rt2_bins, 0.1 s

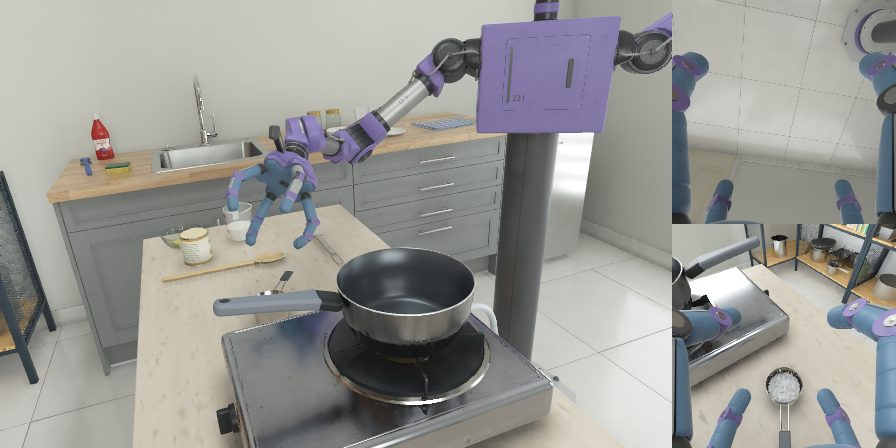R 779 -569 199, 89 -1 -45, -33 -70 -63, 126, tips 0 -73 179, 73 0 179, 0 73 179, -73 0 179. L 432 662 481, 0 0 -100, 0 -100 0, 195, tips 0 110 179, 110 0 179, 0 -110 179, -110 0 179. Camera 1552 -206 531, -89 -26 -38, -26 97 -6

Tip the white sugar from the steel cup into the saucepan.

0 131 128 116 128 128 128 90 128 128 128 128 128 128 128 128 128 128 128 128 128 128 128 128 128 128 0 128 128 128 128 128 128 128 128 128 128 128 128
